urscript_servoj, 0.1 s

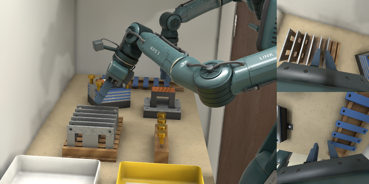R joints 65 98 -88 115 83 -67 0, 299 -471 66, 0 0 -100, 31 -95 0, 30. L joints 64 -5 -68 70 32 -84 55, 566 -99 120, 49 -9 -87, -17 -99 0, 17. Torso joints 425. Base. Camera 646 1118 553, -15 -94 -32, -99 14 5
servoj([1.1294, 1.7106, -1.5379, 2.0071, 1.4451, -1.1763, 0.0034]) # right
rq_move(186) # right
servoj([1.1179, -0.0880, -1.1887, 1.2163, 0.5634, -1.4718, 0.9663]) # left
rq_move(216) # left
set_torso([0.425])
set_base([0.000, 0.000, 0.0000])

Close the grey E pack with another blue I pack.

servoj([1.1716, 1.7417, -1.5903, 1.9548, 1.4729, -1.1601, -0.5044]) # right
servoj([1.1173, -0.1278, -1.1981, 1.1739, 0.5516, -1.4574, 0.9760]) # left
set_torso([0.426])
set_base([0.000, 0.000, 0.0003])
